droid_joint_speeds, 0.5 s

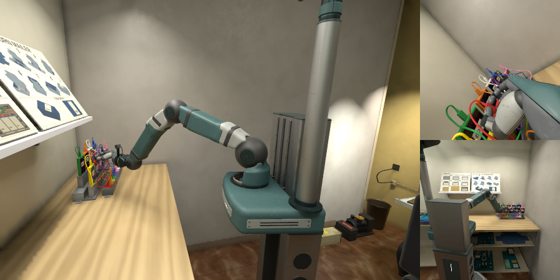R joints 29 61 80 -49 87, 777 -352 187, 99 15 -7, 15 -99 2, 1, tips 17 36 106, 19 58 108, 7 45 63. Torso joints 650. Base. Camera 251 696 501, -6 -98 -20, -100 6 3

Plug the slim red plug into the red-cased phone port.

[0.03, 0.10, -0.10, 0.02, 0.00, 1.00, 0.000, 0.000, 0.000, -0.001, 0.002, 0.000, 0.000, 0.000, 0.000, 0.000, 0.000, 0.000, 0.000]
